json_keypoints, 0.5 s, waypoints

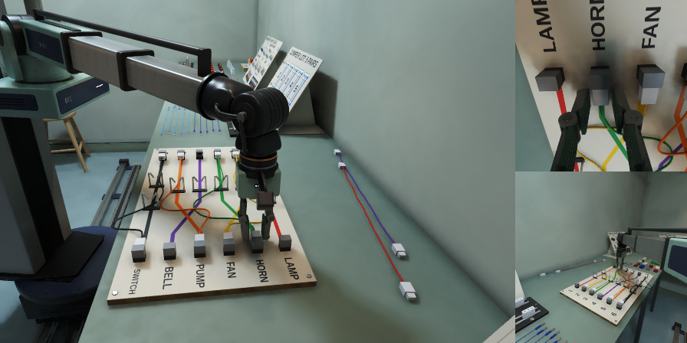R 750 -542 40, 0 0 -100, -98 -20 0, 25. Camera 761 -1053 415, -2 90 -44, 100 4 4
{"arm": {"points": [749.7, -541.4, 160.3, 772.3, -537.3, 40.3, 727.8, -546.3, 40.2]}}

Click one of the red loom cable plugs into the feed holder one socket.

{"arm": {"points": [759.6, -525.8, 195.3, 783.1, -521.2, 75.2, 736.1, -530.7, 75.3]}}
